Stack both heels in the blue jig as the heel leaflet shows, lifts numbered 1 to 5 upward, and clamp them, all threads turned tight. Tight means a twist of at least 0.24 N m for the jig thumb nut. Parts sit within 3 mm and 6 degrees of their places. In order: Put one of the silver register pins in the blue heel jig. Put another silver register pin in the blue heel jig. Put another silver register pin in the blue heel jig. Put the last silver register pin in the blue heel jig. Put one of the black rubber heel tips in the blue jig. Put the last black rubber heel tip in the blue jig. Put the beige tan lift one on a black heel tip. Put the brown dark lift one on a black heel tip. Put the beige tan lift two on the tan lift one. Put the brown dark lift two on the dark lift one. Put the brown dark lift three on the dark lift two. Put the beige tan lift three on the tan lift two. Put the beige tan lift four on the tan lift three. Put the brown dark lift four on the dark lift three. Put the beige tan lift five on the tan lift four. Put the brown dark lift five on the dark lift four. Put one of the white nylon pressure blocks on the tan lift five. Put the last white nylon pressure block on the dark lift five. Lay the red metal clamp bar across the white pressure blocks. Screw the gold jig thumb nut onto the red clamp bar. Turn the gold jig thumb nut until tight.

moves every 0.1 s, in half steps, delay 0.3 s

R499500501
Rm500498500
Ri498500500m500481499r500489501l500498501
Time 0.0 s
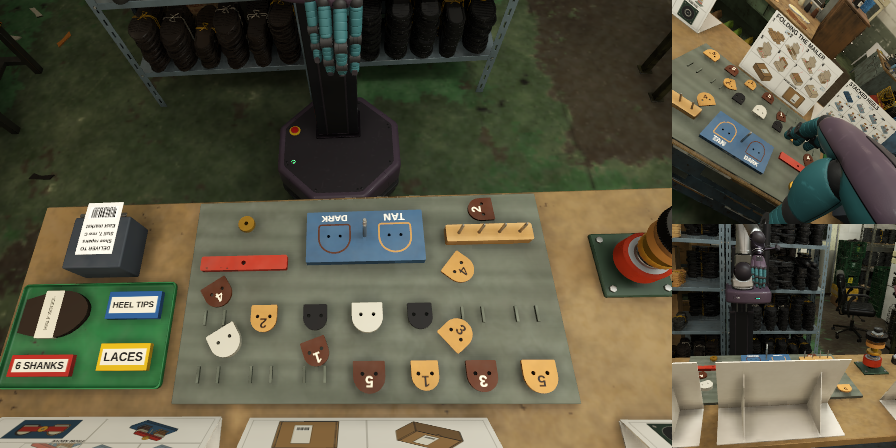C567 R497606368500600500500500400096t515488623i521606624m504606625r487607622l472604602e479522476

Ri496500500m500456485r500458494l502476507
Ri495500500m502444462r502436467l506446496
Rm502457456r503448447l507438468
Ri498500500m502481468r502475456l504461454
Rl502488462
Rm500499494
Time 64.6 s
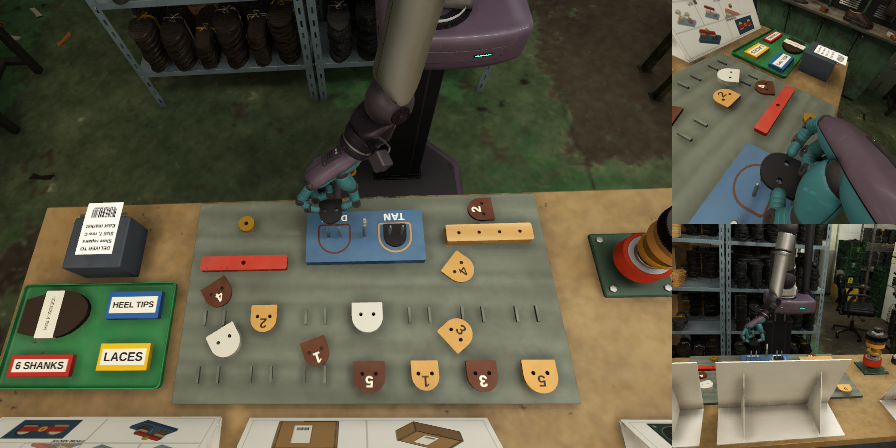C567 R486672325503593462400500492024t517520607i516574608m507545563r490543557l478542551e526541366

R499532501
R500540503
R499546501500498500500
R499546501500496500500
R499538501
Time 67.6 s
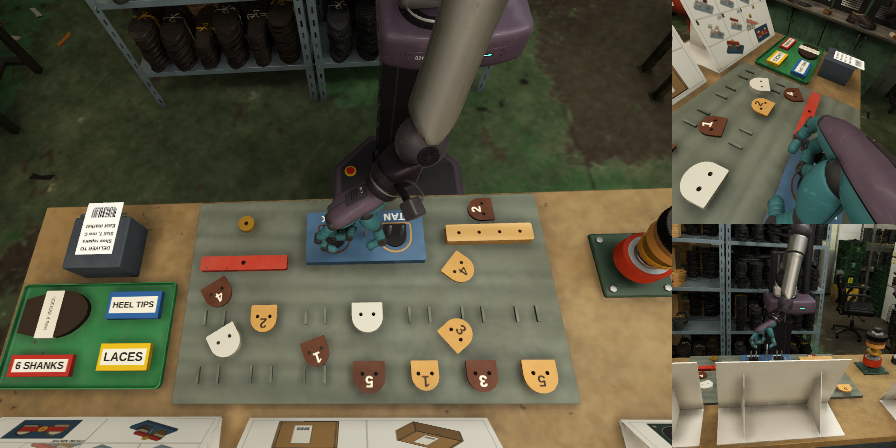C567 R498669302502593462400500495034t515513609i515580611m506544574r490540566l478539560e542544361

R569532393501506499500
R567532392501506499500
R566530394501506499500
R564530395501506499500
R560530402501506499500
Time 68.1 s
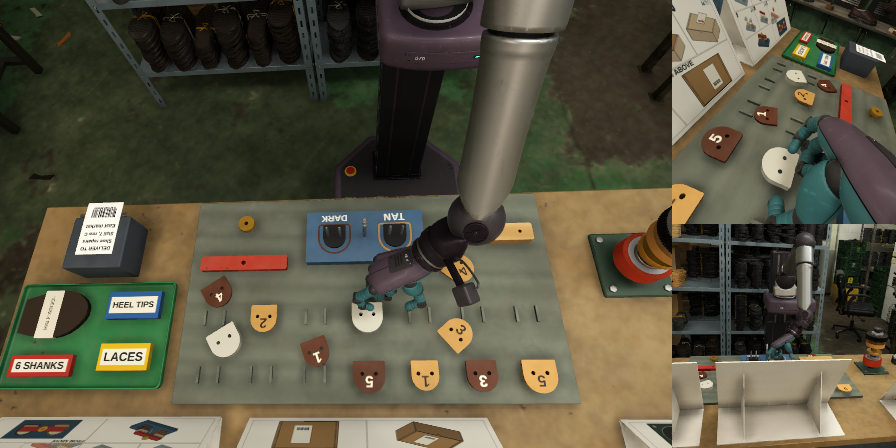C567 R514677277500593464400500501034t515513609i515580611m506544574r490540566l478539560e544558349

R545532426500504500500
R528530455500504500500
R513520482
hold
hold
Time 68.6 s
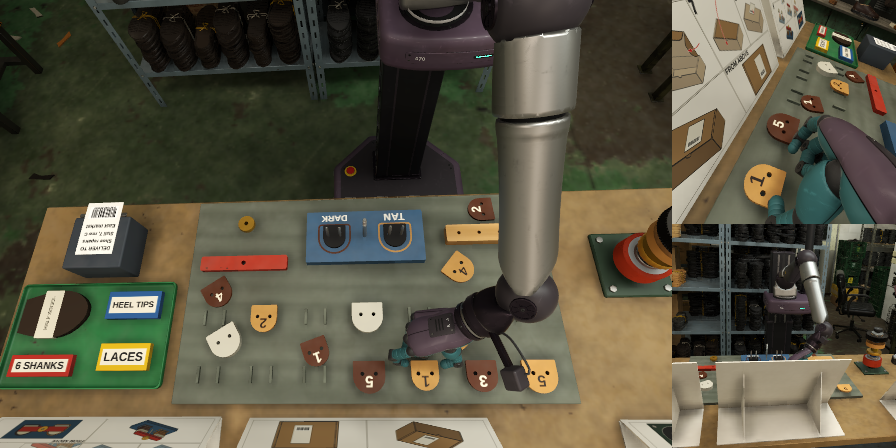C567 R526684257498594466400500505034t515513609i515580611m506544574r490540566l478539560e545575339

hold
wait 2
R496498501
hold
hold
R499496501
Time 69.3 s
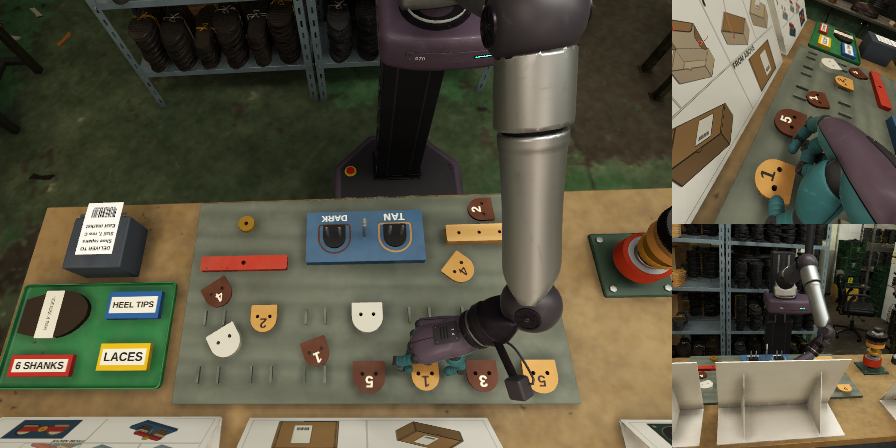C567 R527686256498594466400500505034t515513609i515580611m506544574r490540566l478539560e545577338

hold
R499498501
hold
R499506501
R497520503
R497530503e510526490
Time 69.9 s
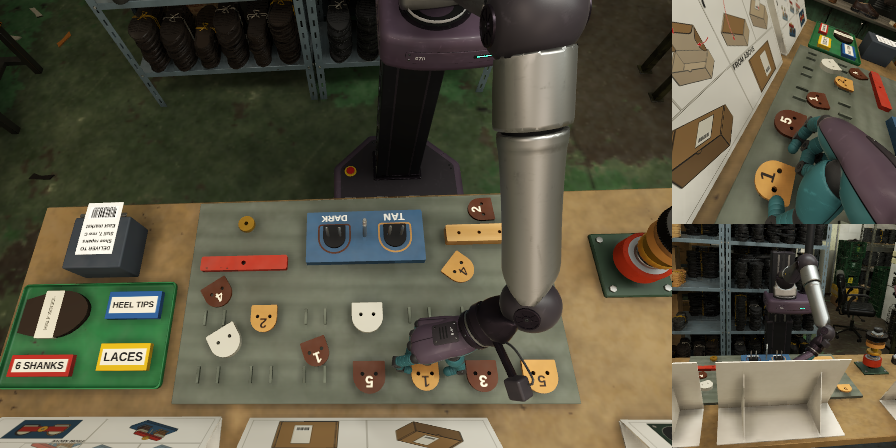C567 R527685256498594466400500505034t515513609i515580611m506544574r490540566l478539560e545577338

R497534503
R499526501
R499514501500500500500
hold
hold
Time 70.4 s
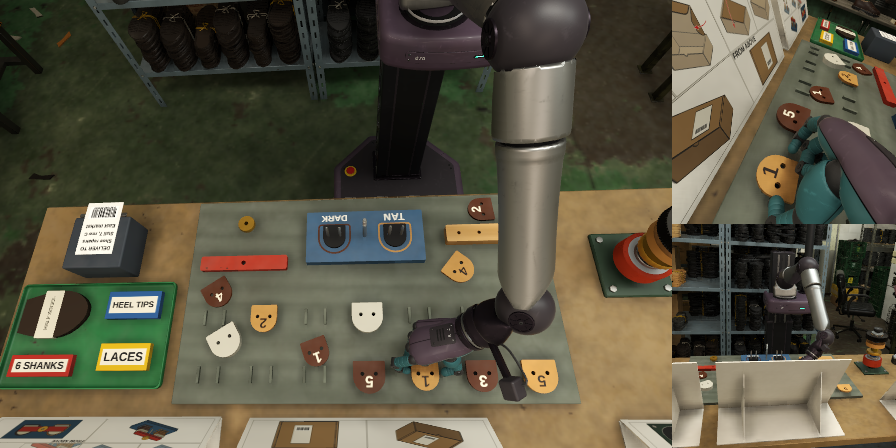C567 R526691256498594466400500505034t515513609i515580611m506544574r490540566l478539560e546581337

hold
R499500501t501505497i501495497
R499502501
R499504501i501496497
Rt501505499i501498499
Rt500503499i500497499
Rt500508499i501492498m500500497r500500498l501500498
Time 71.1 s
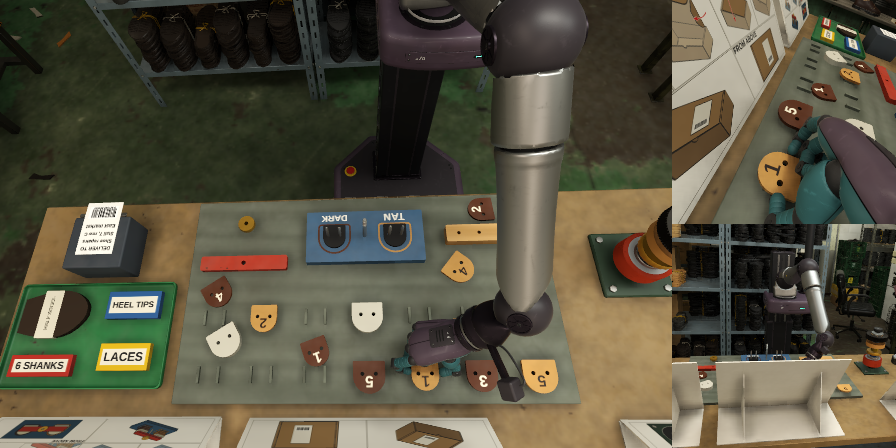C567 R526692256498594466400500505027t516517607i516576608m506544574r490540566l478539560e546582336

Rt501512497i502487496r500500497
Rt501514497i502485495m500500497l501500497
R499490501t501514496m500500497r500500497
R497478506i502485495m500500497r500500497l501500497
R495462528m500500497
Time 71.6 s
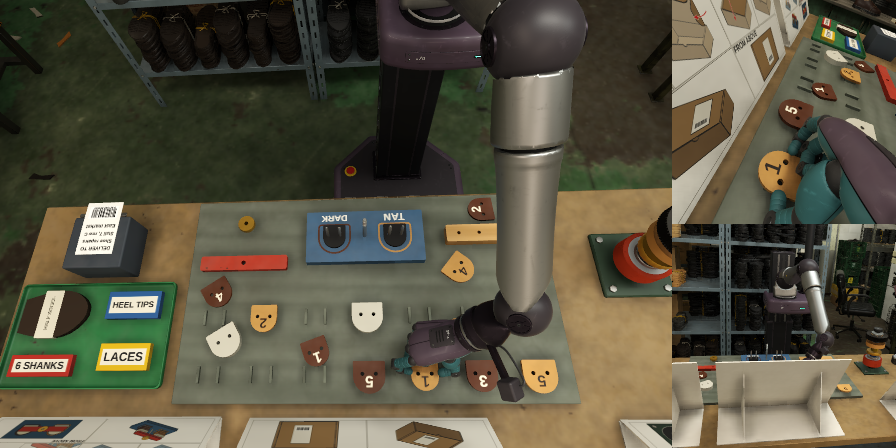C567 R526692256498594466400500505026t516518607i516576608m506544571r490540564l479539558e546582336

R492452557m500500497r500500497l500500498
R489452588m500500497r500501497l500500498
R487458608
R484464619m500500497r500501497l500501498e517418551
R484466622
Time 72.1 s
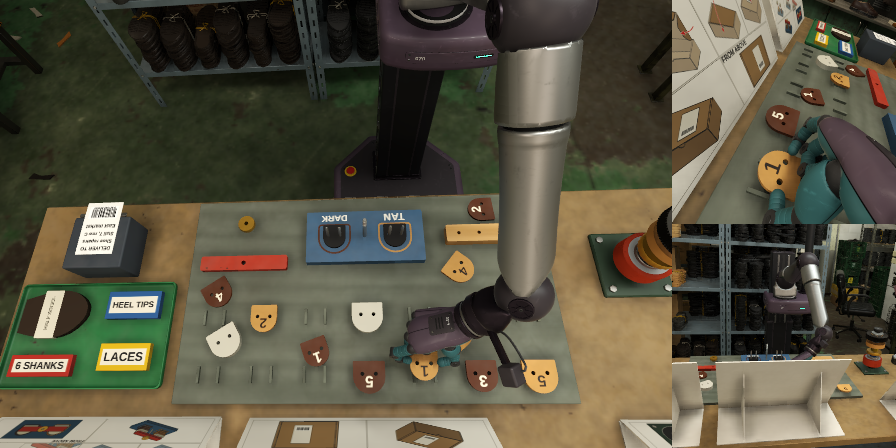C567 R525685264498594466400500505026t517518607i516576608m506544567r490540560l479540554e546571341

R485466623
R484464622t499514495m500501498r500501499l500501499
R484466622
R484466622
R485466623r500502499l500501499
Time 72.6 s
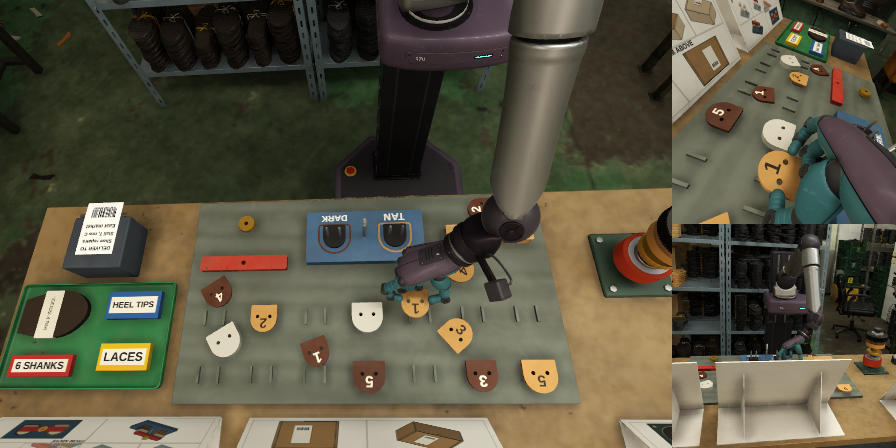C567 R522677291498594465400500505026t517519607i516576608m506544564r490541557l478541552e550553353

R485466623e512446562
R484470619
R485474612
R486480591
R491486564
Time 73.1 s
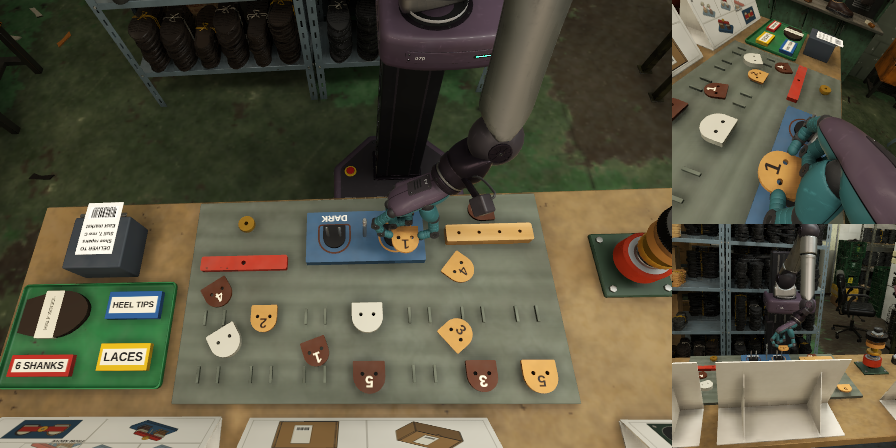C567 R519670319498594465400500505027t516519607i516576608m506545562r490543556l478542551e552540367

R495494534
hold
hold
hold
hold
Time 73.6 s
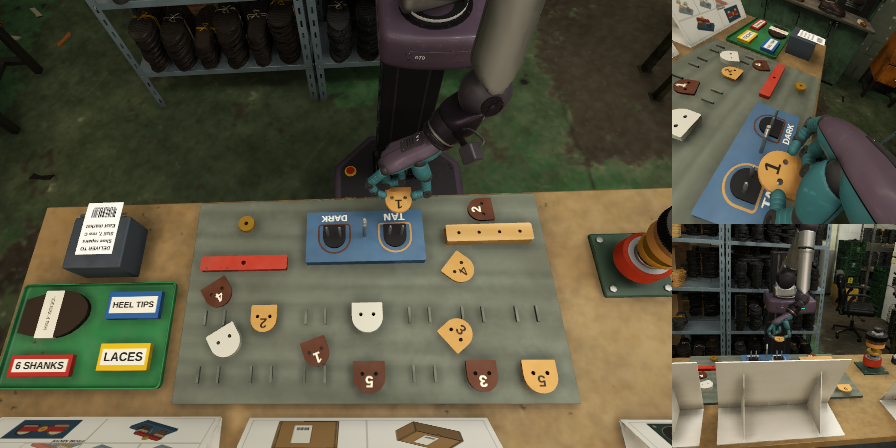C567 R518667332498594466400500505027t516519607i516576608m506545562r490543556l478542551e552535374

R497510489
R496524473497500500500
R495542456496498499500
R497552452496498499500
R498548465496498499500
R498540484
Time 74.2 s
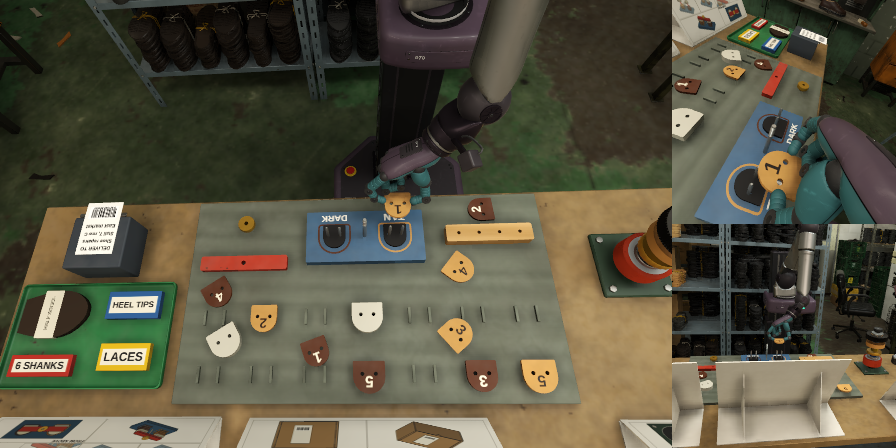C567 R517671327498594465400500505027t516519607i516576608m506545562r490543556l478542551e553539369

R497538497
R497544503
R497548503
R499544501500498500500
R499528501
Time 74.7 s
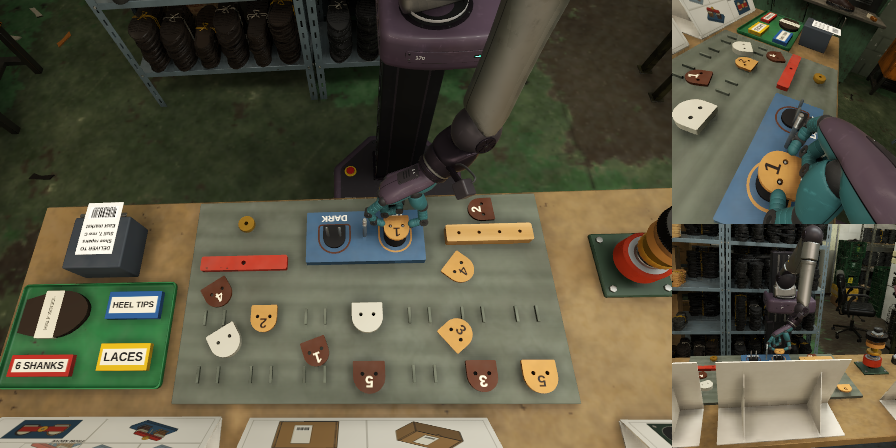C567 R517681322499593463400501504027t516519607i516576608m506545562r490543556l478542551e555549358

hold
R499502504
hold
hold
hold
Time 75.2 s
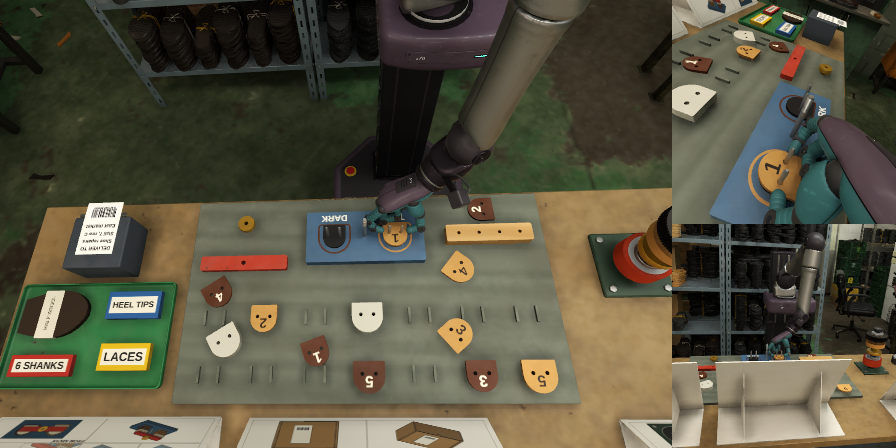C567 R517687322499593463400501503027t516519607i516576608m506545562r490543556l478542551e556554354

R499498501t499511496i502488496
Rt500504499i501495499
R499496501t500499500i500501500
R499496501t500497501i499503500
R499494501t500495504i499505503
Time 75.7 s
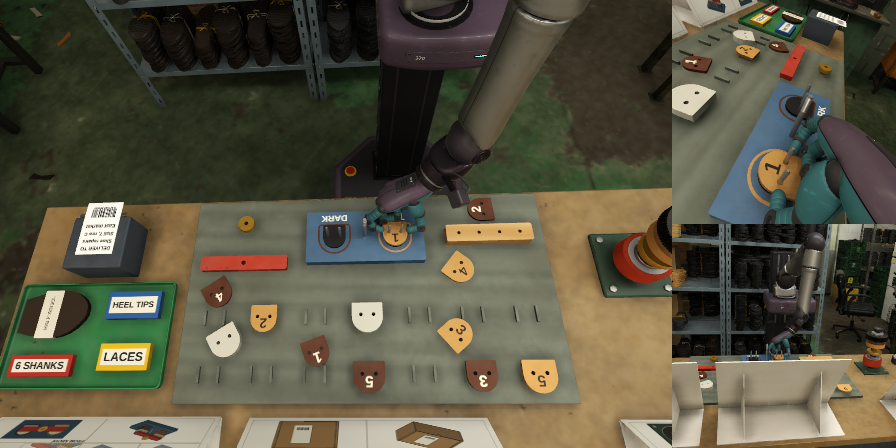C567 R517687323499593463400501503027t516519607i516576608m506545562r490543556l478542551e556554354

R499492501t499496503m500499503r500499502l500499501
R499482501m500499507r500497504l501497503
R499466501m500498507r500499505l500499504
R499438501t500499499m500499507r500499503l501498504
R497416500m500500505r499501504l501499506
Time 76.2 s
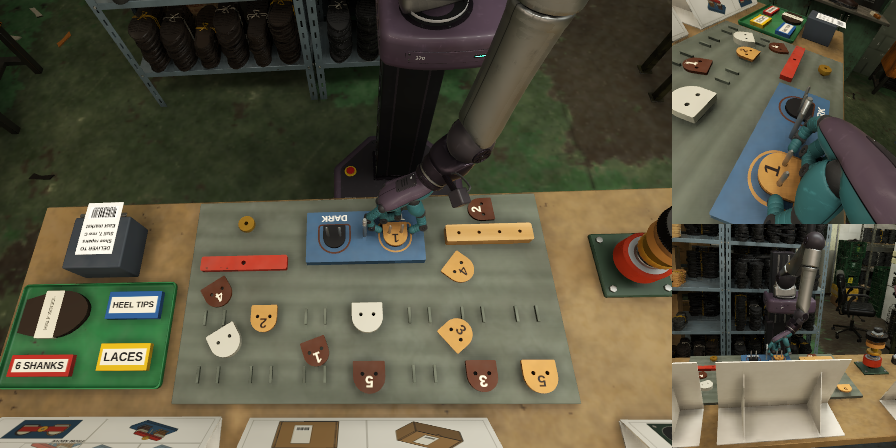C567 R517686322499593463400501503034t515514611i515581611m506544565r490542558l478541552e556553355

R490406490500498500500m500501504r499500504
R480416478500494500500
R460450449501486501500r500500502
R442488423501480501500
R429516407501478501500r500499501
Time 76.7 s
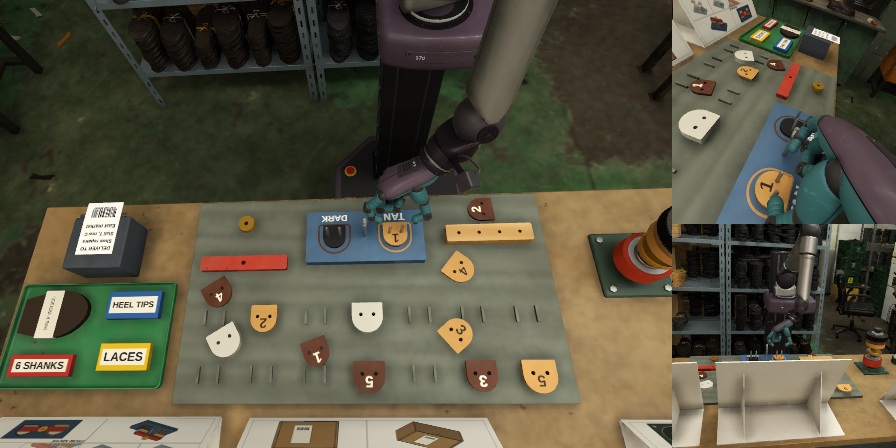C567 R516669321500593463400501502034t515513610i515581611m506543574r490541564l479539559e551539369

R426528404501476501500r500499501
R427532406501476501500
R429534407500476500500
R429536407500476500500
R429538407500476500500
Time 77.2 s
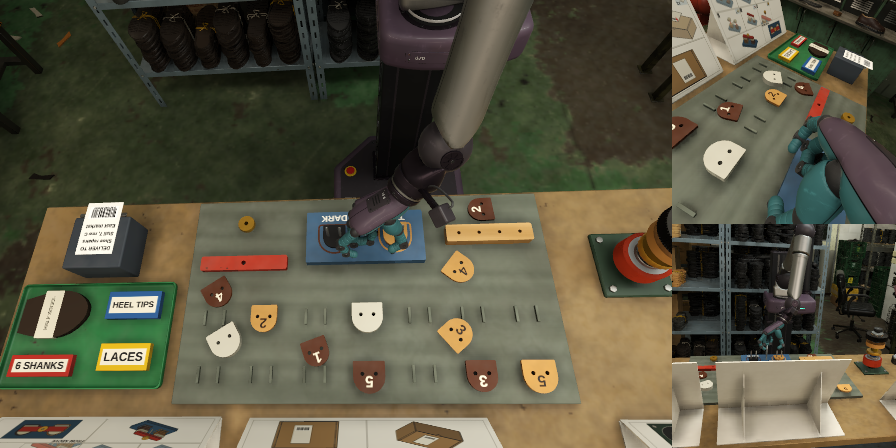C567 R502671301505594466401500485034t515513610i515581611m506544574r490540566l479539559e544545360

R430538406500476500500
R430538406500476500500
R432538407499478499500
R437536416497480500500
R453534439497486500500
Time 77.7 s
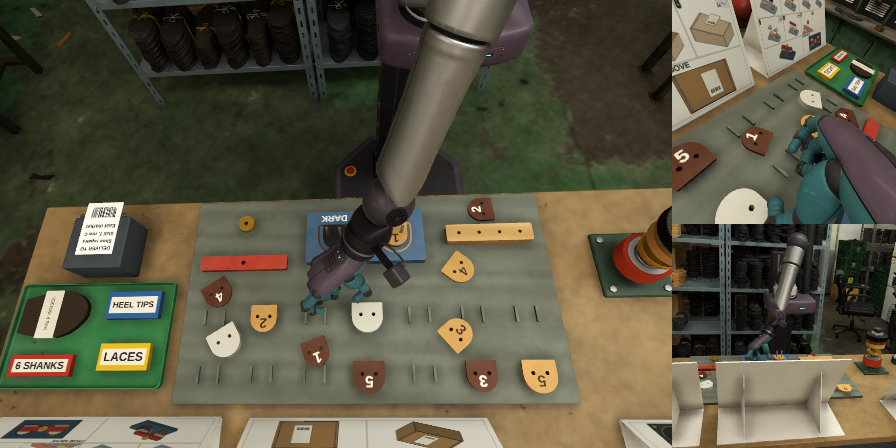C567 R486679279511594468406500467034t515513610i515581611m506544574r490540566l479539559e533558348

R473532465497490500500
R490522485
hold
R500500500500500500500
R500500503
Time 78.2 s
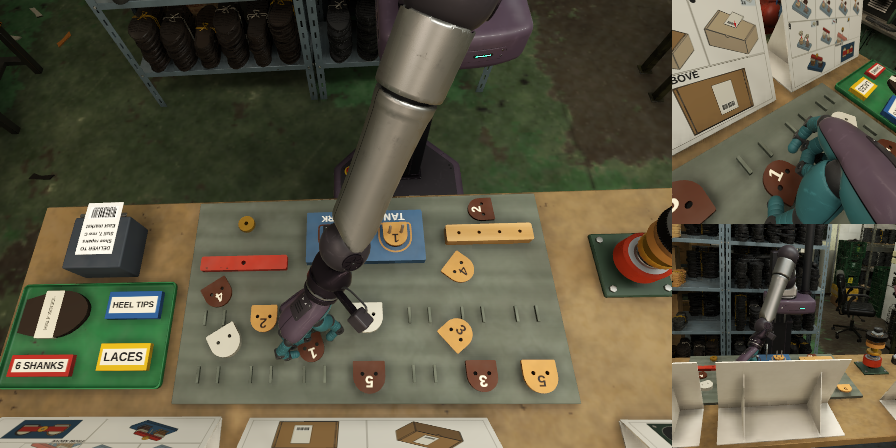C567 R476687267515594469410500456034t515513610i515581611m506544574r490540566l479539559e522570343

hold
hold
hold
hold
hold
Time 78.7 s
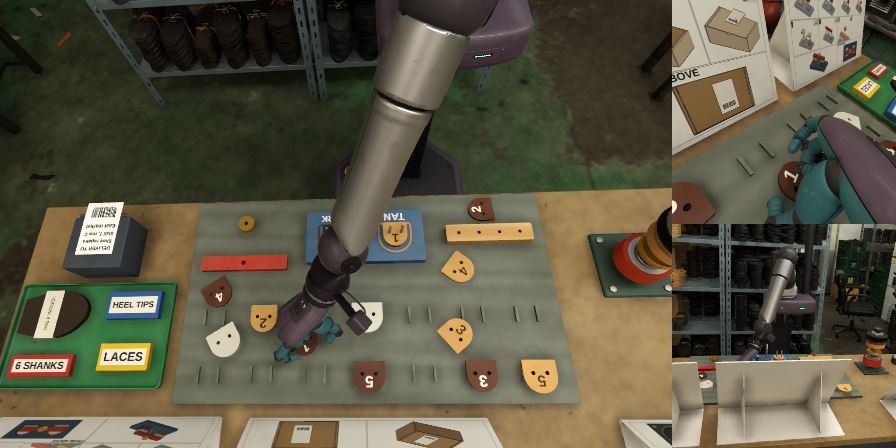C567 R476687266515594469410500456034t515513610i515581611m506544574r490540566l479539559e523570342

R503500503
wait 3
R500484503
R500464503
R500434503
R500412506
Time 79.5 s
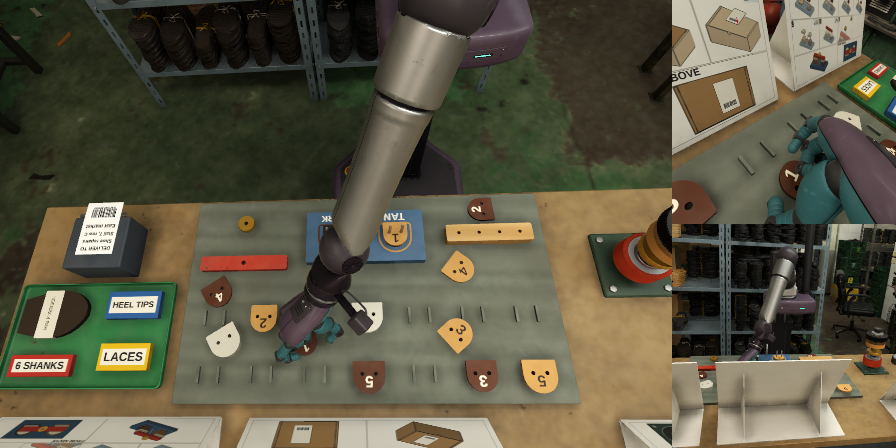C567 R477687266515594469410500456034t515513610i515581611m506544574r490540566l479539559e523570342

R504396516506500503500
R507392530513500507500
R516394549523500511500
R519400566530500515500
R520408579534502517500
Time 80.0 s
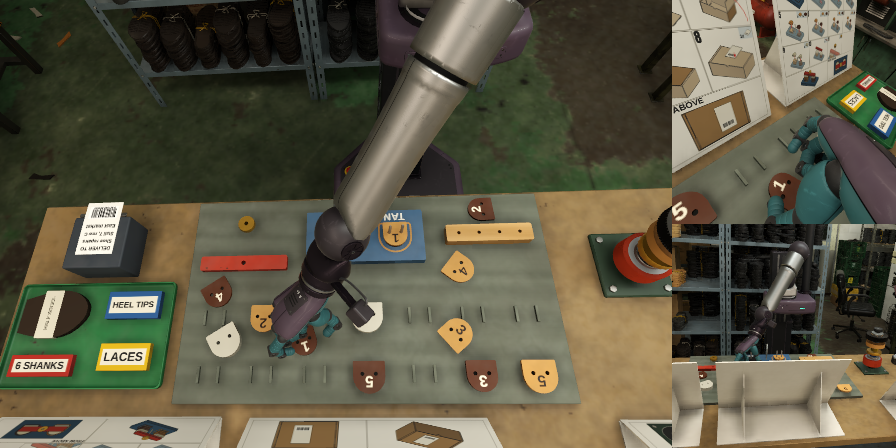C567 R477668269514595472410500456034t515513610i515581611m506544574r490540566l479539559e543564345

R519416578534502517500
R515434562528500514500
R509456542521500510500
R504478524
hold
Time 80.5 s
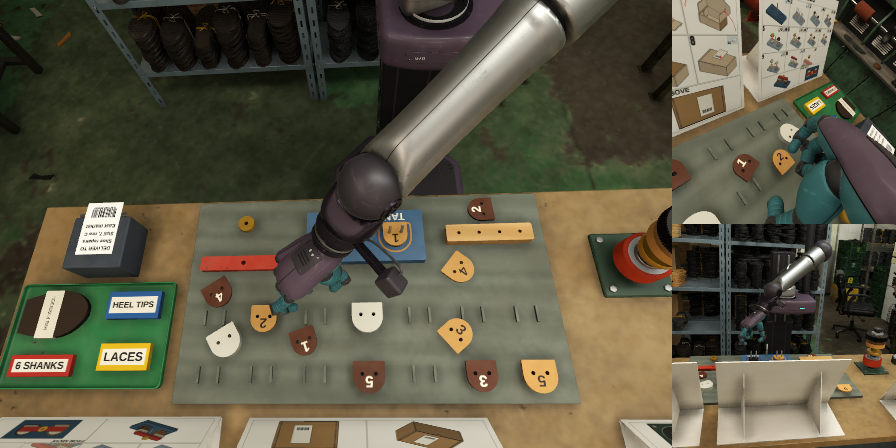C567 R482648285502600494410499456034t515513610i515581611m506544574r490540566l479539559e568562352

R499498504503500500500
hold
hold
R491508494496500499500
R484520485489500494500e474504486
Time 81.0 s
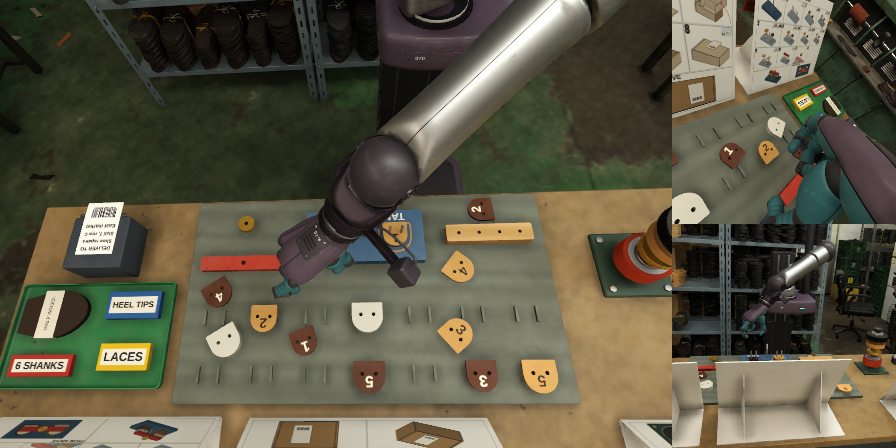C567 R482646287500600500410500457034t515513610i515581611m506544574r490540566l479539559e571563353

R469544466477500489500
R457568452470500485500
R449584444463502483500
R449590444462502482500e339486478
R462592459470502487500
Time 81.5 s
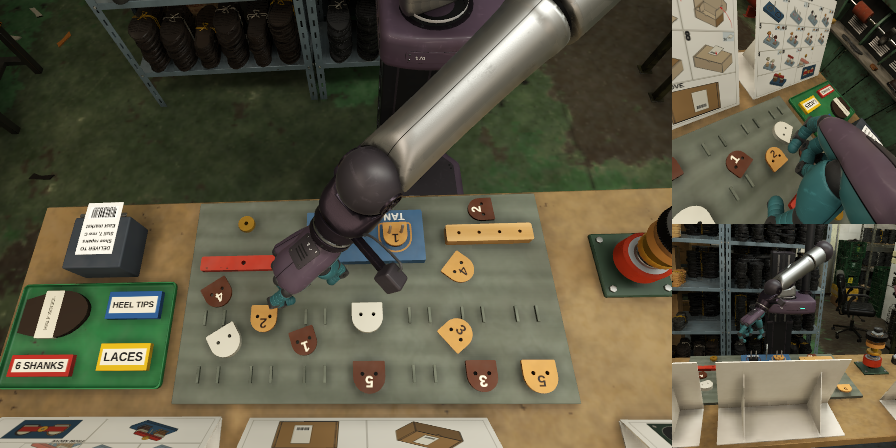C567 R478653282506599489410500456034t515513610i515581611m506544574r490540566l479539559e562562349

R476594476480502492500
R490596490
R496594496
R499578499
R501558499
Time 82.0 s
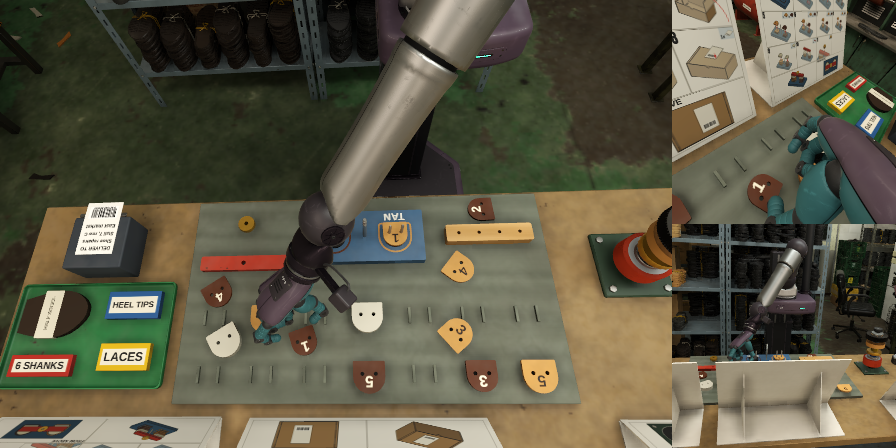C567 R471675272514594470410500457034t515513610i515581611m506544574r490540566l479539559e526562347

R503532500
hold
R501502501
hold
hold
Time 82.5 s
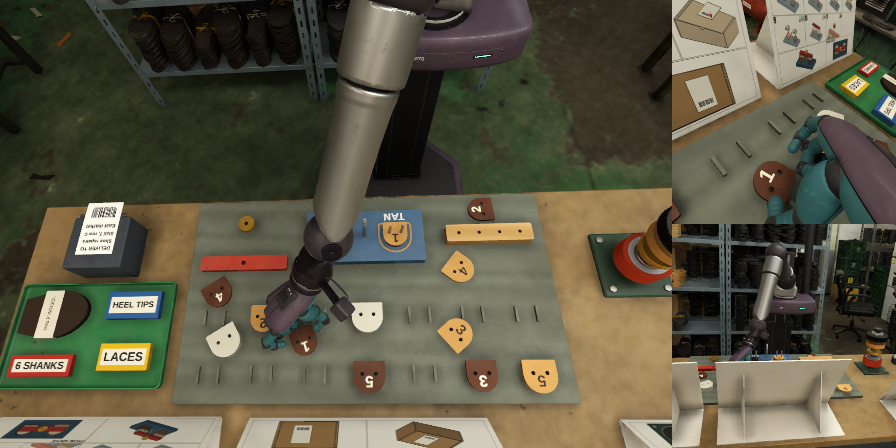C567 R471687271514594470410500457034t515513610i515581611m506544574r490540566l479539559e511568347

R500514503
R500530503
R500538503
R501534501
R500522503
hold
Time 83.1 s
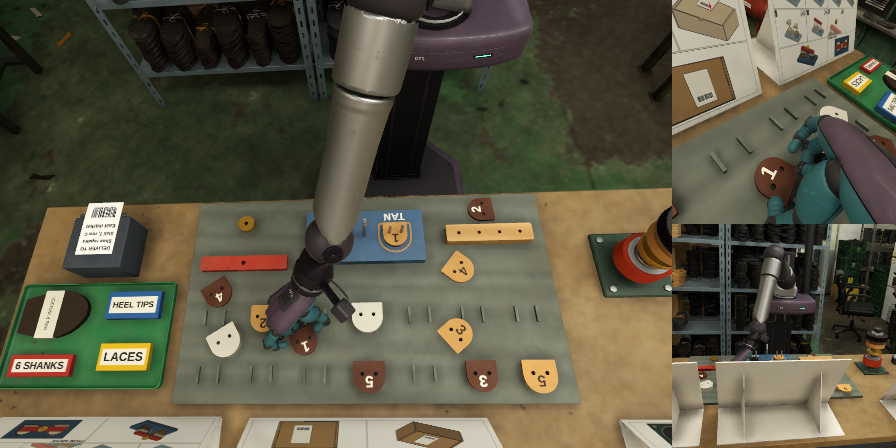C567 R471691272515594470410500457034t515513610i515581611m506544574r490540566l479539559e508571347

hold
hold
R501504501t501505497i501495497
R501506501
R503506500t501506497
Ri500500499
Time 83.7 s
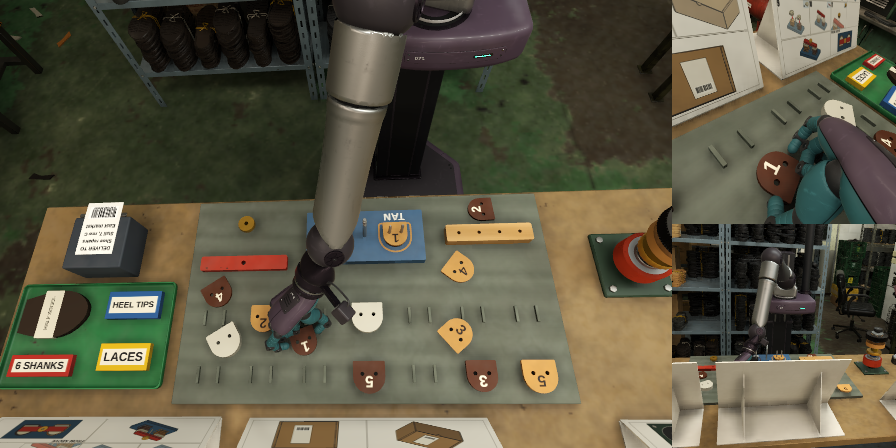C567 R470694272514594469409500457033t516513609i516580610m506544574r490540566l479539559e506573347

R501502501t499504499i500498499m500500499
Rm500500498r500500498l500501498
Rt499504500i500495499m500500497
R500500503r500500497
R500490503m500500498l500500499
R501478507
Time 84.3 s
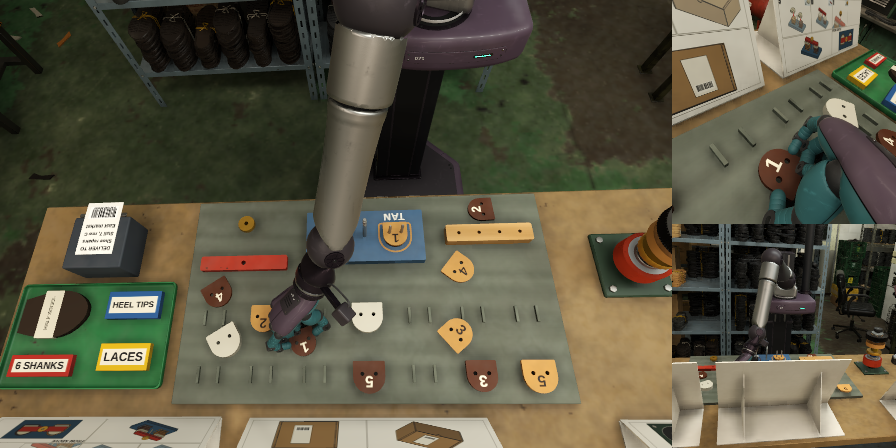C567 R471695271515594469410500457027t517518606i516577607m506544572r490540564l479540558e506574346

R506460525499504501500t500505499
R513448549499508501500
R519442578500512500500t501506498i501495498m500500499r500501499l501500499
R525446597500514500500
R526448610500518500500t500507498i501493498m500500498r500501498l501501498
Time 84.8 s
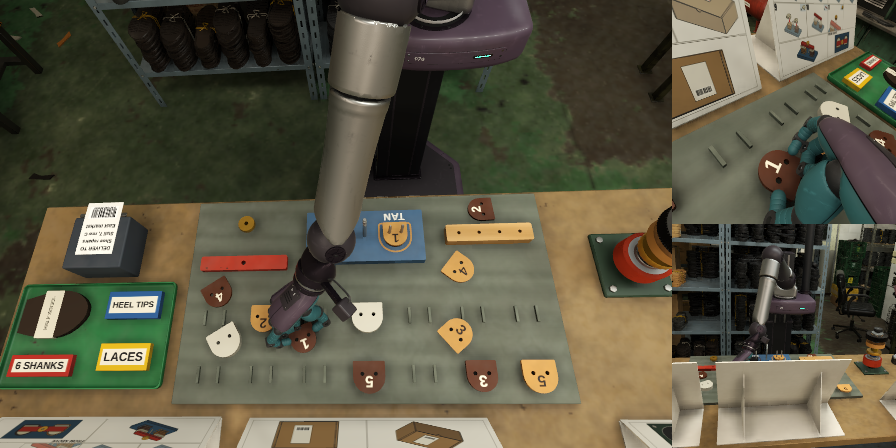C567 R471689275513594469409500460027t516518607i516576608m506544570r490540562l478540557e507567349

R528450614500518500500e507428558
R528450614501518499500t500508499i501491498m500500498r500500498l500501498e513430561
R528450614501518499500e517434562
R528452614501518499500t500509498i501490497m500500498r500500498
R528456614500518500500t500511497l500500499
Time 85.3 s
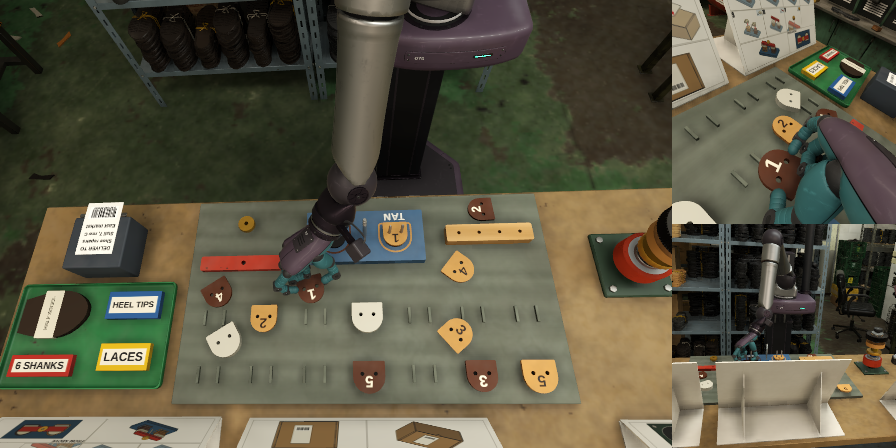C567 R477677298509594467404499471026t517519607i516577608m506544568r490541560l479541555e508550362

R528464614500518500500i502489497r500501499
R526474610500516500500
R520484588501512499500t500512496i502488496m500501498r500501499l500500499
R515492562501510499500
R507496532t501513496i502486495r500501498l500501499
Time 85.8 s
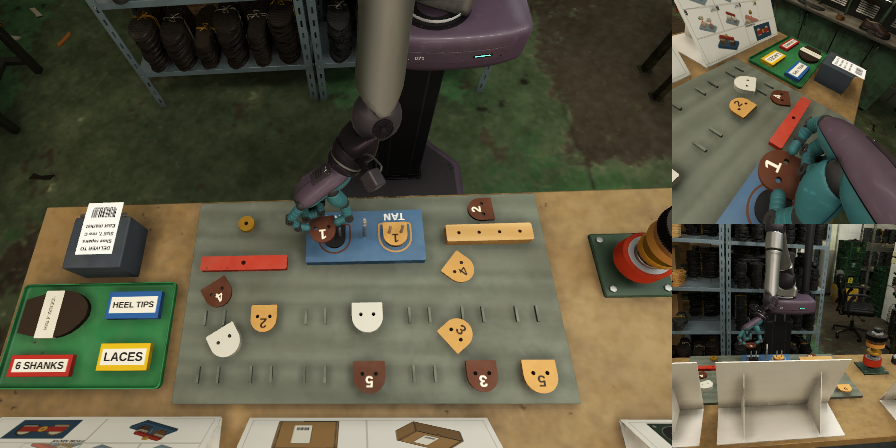C567 R483668324505594466401500485026t516519607i516576608m506544566r490542559l478541553e513538375

R503500517
hold
Rt500514496m500500499l500500499
hold
R501500499
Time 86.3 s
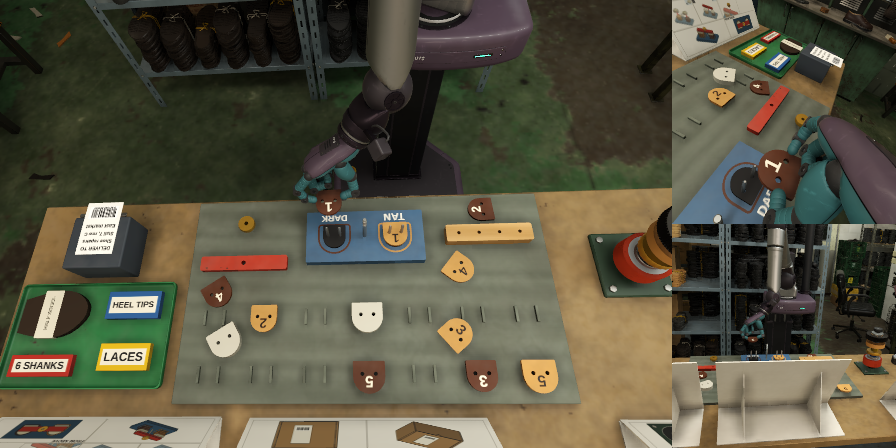C567 R485667332504594466401500489027t517519607i516577608m506545564r490543557l478542552e514535379

R501510487497502500500
R504524473494504503500
R505542460492506503500
R508552455490506501500
R504548467
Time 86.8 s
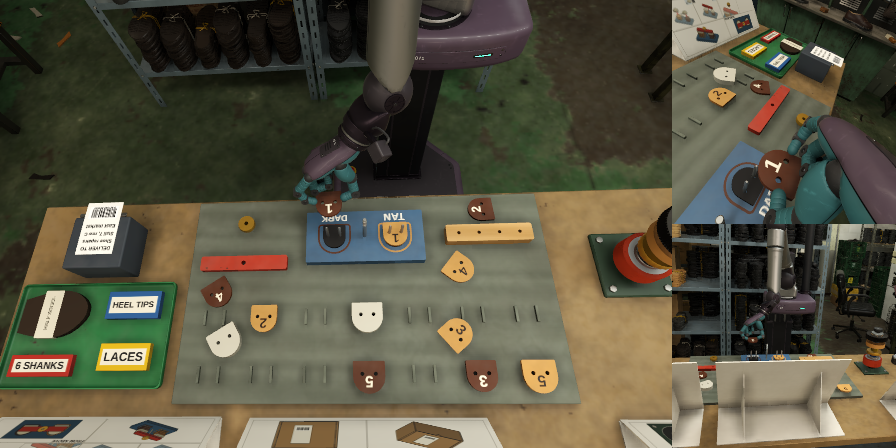C567 R485669329503594465400500491026t516519607i516577608m506545563r490543557l478541551e513537376

R503540486
R501538499
R500544503
R499548501e470546468
R499544501500498500500
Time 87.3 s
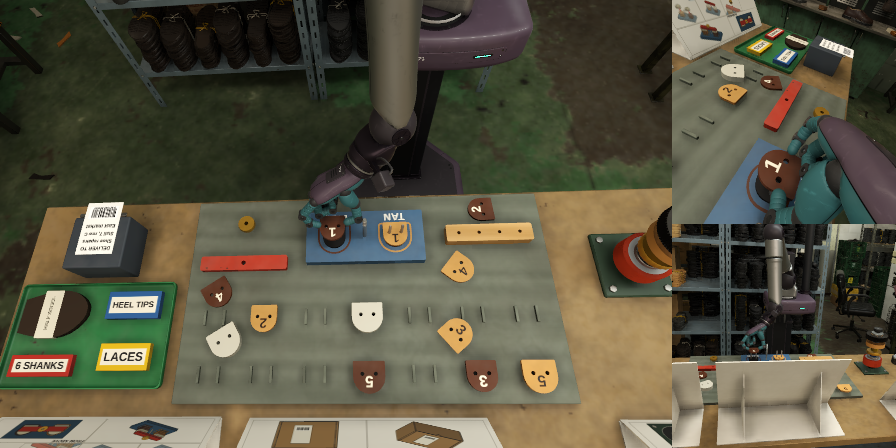C567 R486679323501592461400499493026t516519607i516577608m506545563r490543557l478541551e509548364

R500528503
hold
hold
hold
hold
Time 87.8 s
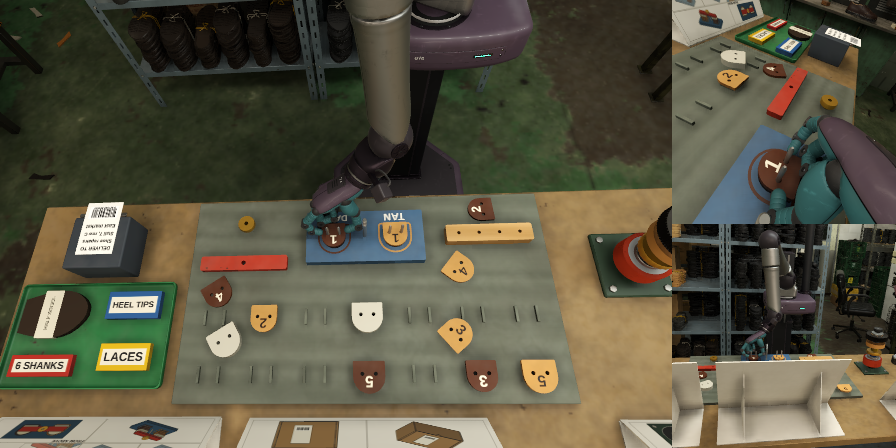C567 R486688323502592461400499492026t516519607i516577608m506545563r490543557l478541551e504555359

R500496500t501511497i501489497r500500499
Rt500504499i500496499r500500499
R500494500t499499500i500501500r500500501
R500494503t500497502i500503502r500500501
R500494503t499494505i499506505
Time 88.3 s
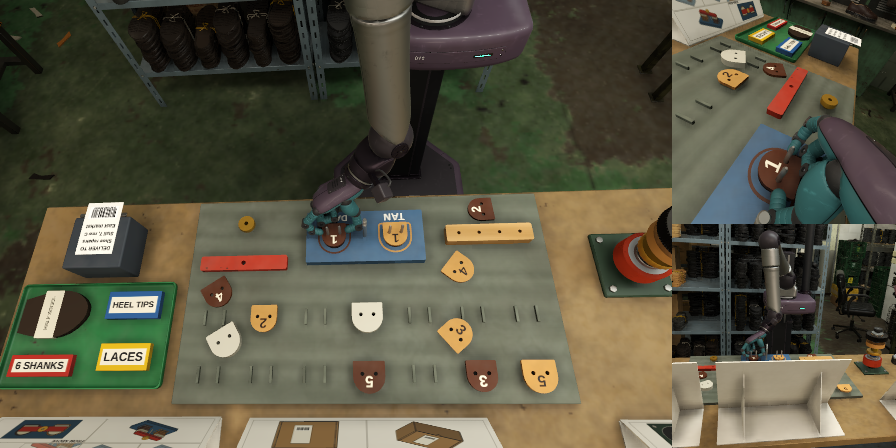C567 R486687323502592461400499492027t517519607i516577608m506545563r490543556l478541551e504555359

R500492503t499494504m500499505r500500503l501499504
R500480503t499496503m500500506r500498506l500499503
R500462503i500499500m500500506r500499504l501498506
R500432503m500500506r499500503l500500503
R497410497i500499500m500499505r500498503l500500503
